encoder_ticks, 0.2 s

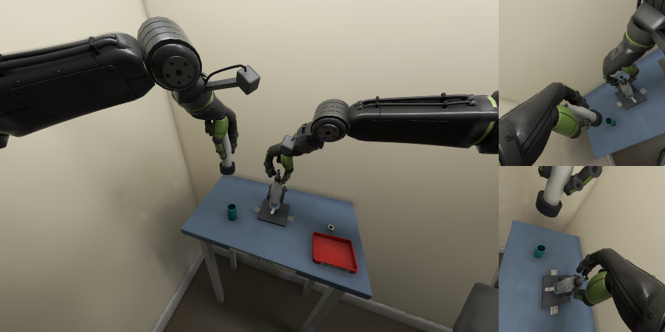R joints -39 128 50 115 97 -49 34, 472 -196 176, 0 -1 -100, 91 42 0, 30, tips 15 25 124, 24 69 125, 6 70 125, -10 40 66, -22 39 59. L joints 120 17 -86 91 92 -76 48, 468 -48 285, 0 0 -100, -86 51 0, 16, tips 16 -30 124, 25 -61 126, 6 -62 125, -10 -43 56, -22 -42 50. Torso joints 299. Base. Camera 108 -22 485, 80 -19 -57, -23 -97 0
1600,3502,2612,3355,3153,1489,2431,30,15,25,124,24,69,125,6,70,125,-10,40,66,-22,39,59,3414,2246,1070,3085,3098,1183,2595,16,16,-30,124,25,-61,126,6,-62,125,-10,-43,56,-22,-42,50,299,0,0,2048

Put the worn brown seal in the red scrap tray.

1596,3499,2606,3361,3141,1497,2438,30,15,24,124,24,69,126,6,70,126,-10,40,66,-21,39,60,3414,2247,1070,3086,3098,1183,2595,1,20,-55,114,21,-45,120,6,-50,120,-10,-43,56,-21,-42,50,299,0,0,2048
